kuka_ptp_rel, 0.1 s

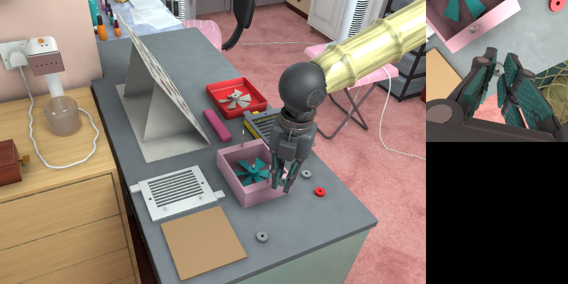R joints 135 38 52 121 -62 -68 -45, 606 -118 124, 0 1 -100, -94 -35 0, 13. Torso joints 505. Base. Camera 331 394 705, 52 -55 -65, -71 -70 2

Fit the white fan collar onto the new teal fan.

PTP_REL {A1 -0.95, A2 -0.09, A3 0.27, A4 -3.10, A5 -0.01, A6 -1.55, A7 -4.10}
GRIP(9.1)
SET_torso({t1 -1.4})
